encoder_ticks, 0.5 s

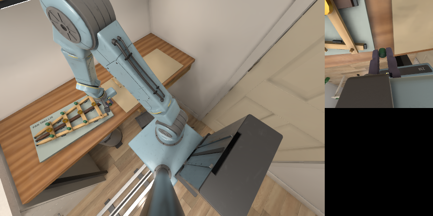R joints -13 29 10 126 -20 31 26, 435 143 962, 0 -1 -100, -2 -100 1, 15. Torso joints 580. Base. Camera -17 140 1546, 30 -32 -90, -72 -69 0
1896,2376,2159,3480,1824,2397,2343,15,580,0,0,2048

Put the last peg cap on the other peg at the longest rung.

1774,2414,2152,3402,1838,2438,2414,0,580,0,0,2048
